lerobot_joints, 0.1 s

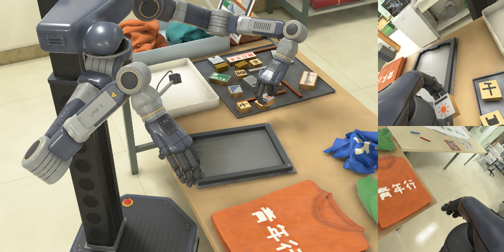R joints 107 70 -54 128 67 -103 38, 302 -440 266, 0 0 -100, 82 -57 0, 96, tips 15 -12 123, 21 106 124, 4 106 125, -13 107 122, -28 104 102. L joints 27 65 -65 59 93 -103 -97, 497 131 98, 0 0 -100, 60 80 0, 36, tips 15 -21 124, 23 -71 125, 6 -71 125, -10 -43 56, -22 -42 51. Torso joints 555. Base. Camera 497 -1331 1063, -15 79 -60, 99 16 -4
{"right_j1.pos": 107.0, "right_j2.pos": 69.9, "right_j3.pos": -53.9, "right_j4.pos": 128.0, "right_j5.pos": 66.5, "right_j6.pos": -103.3, "right_j7.pos": 37.7, "right_grip.pos": 100, "right_thumb_x.pos": 15.0, "right_thumb_y.pos": -12.1, "right_thumb_z.pos": 123.1, "right_index_x.pos": 21.1, "right_index_y.pos": 105.7, "right_index_z.pos": 124.2, "right_middle_x.pos": 4.0, "right_middle_y.pos": 106.3, "right_middle_z.pos": 125.3, "right_ring_x.pos": -12.5, "right_ring_y.pos": 106.7, "right_ring_z.pos": 121.6, "right_little_x.pos": -28.1, "right_little_y.pos": 104.4, "right_little_z.pos": 102.2, "left_j1.pos": 27.4, "left_j2.pos": 65.4, "left_j3.pos": -65.4, "left_j4.pos": 58.9, "left_j5.pos": 93.2, "left_j6.pos": -102.6, "left_j7.pos": -96.7, "left_grip.pos": 37, "left_thumb_x.pos": 14.8, "left_thumb_y.pos": -20.7, "left_thumb_z.pos": 124.4, "left_index_x.pos": 23.5, "left_index_y.pos": -71.0, "left_index_z.pos": 125.4, "left_middle_x.pos": 6.5, "left_middle_y.pos": -71.4, "left_middle_z.pos": 125.1, "left_ring_x.pos": -10.1, "left_ring_y.pos": -43.1, "left_ring_z.pos": 55.8, "left_little_x.pos": -21.8, "left_little_y.pos": -41.6, "left_little_z.pos": 51.4, "t1.pos": 554.8, "forward.pos": 0.0, "left.pos": 0.0, "turn_left.pos": 0.0}

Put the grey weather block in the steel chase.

{"right_j1.pos": 106.9, "right_j2.pos": 70.0, "right_j3.pos": -53.7, "right_j4.pos": 128.0, "right_j5.pos": 66.7, "right_j6.pos": -103.3, "right_j7.pos": 37.8, "right_grip.pos": 100, "right_thumb_x.pos": 14.9, "right_thumb_y.pos": -12.0, "right_thumb_z.pos": 123.1, "right_index_x.pos": 21.1, "right_index_y.pos": 105.6, "right_index_z.pos": 124.2, "right_middle_x.pos": 3.9, "right_middle_y.pos": 106.3, "right_middle_z.pos": 125.3, "right_ring_x.pos": -12.6, "right_ring_y.pos": 106.7, "right_ring_z.pos": 121.6, "right_little_x.pos": -28.2, "right_little_y.pos": 104.3, "right_little_z.pos": 102.2, "left_j1.pos": 18.1, "left_j2.pos": 67.6, "left_j3.pos": -67.1, "left_j4.pos": 55.2, "left_j5.pos": 94.3, "left_j6.pos": -106.3, "left_j7.pos": -104.7, "left_grip.pos": 22, "left_thumb_x.pos": 16.2, "left_thumb_y.pos": -32.0, "left_thumb_z.pos": 122.5, "left_index_x.pos": 22.8, "left_index_y.pos": -64.8, "left_index_z.pos": 124.3, "left_middle_x.pos": 6.1, "left_middle_y.pos": -66.8, "left_middle_z.pos": 124.2, "left_ring_x.pos": -10.4, "left_ring_y.pos": -42.6, "left_ring_z.pos": 56.0, "left_little_x.pos": -21.3, "left_little_y.pos": -41.1, "left_little_z.pos": 51.8, "t1.pos": 554.1, "forward.pos": 0.0, "left.pos": -0.1, "turn_left.pos": 0.0}
